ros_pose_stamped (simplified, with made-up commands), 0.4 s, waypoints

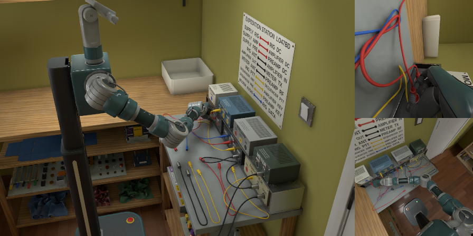R 633 174 40, 71 7 -70, -5 100 4, 3, tips 20 33 107, 18 57 108, 7 46 62, -10 43 56, -22 42 51. Base. Camera 72 -1411 1031, 19 84 -51, 97 -23 -1
pose: {position: {x: 0.6325, y: 0.1743, z: 0.0399}, orientation: {x: -0.016, y: 0.921, z: 0.031, w: 0.388}}
gripper: {position: 0.0029}
thumb: {thumb_x: 0.0197, thumb_y: 0.0335, thumb_z: 0.1070}
index: {index_x: 0.0183, index_y: 0.0573, index_z: 0.1084}
middle: {middle_x: 0.0066, middle_y: 0.0455, middle_z: 0.0624}
ring: {ring_x: -0.0102, ring_y: 0.0434, ring_z: 0.0559}
little: {little_x: -0.0221, little_y: 0.0417, little_z: 0.0509}
base: {forward: 0.0000, left: 0.0000, turn_left: 0.000}

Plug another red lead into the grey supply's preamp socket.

pose: {position: {x: 0.6484, y: 0.1705, z: 0.0413}, orientation: {x: -0.023, y: 0.917, z: 0.037, w: 0.397}}
gripper: {position: 0.0000}
thumb: {thumb_x: 0.0203, thumb_y: 0.0575, thumb_z: 0.0917}
index: {index_x: 0.0228, index_y: 0.0355, index_z: 0.0926}
middle: {middle_x: 0.0066, middle_y: 0.0455, middle_z: 0.0625}
ring: {ring_x: -0.0105, ring_y: 0.0434, ring_z: 0.0551}
little: {little_x: -0.0217, little_y: 0.0422, little_z: 0.0502}
base: {forward: 0.0001, left: 0.0000, turn_left: 0.000}
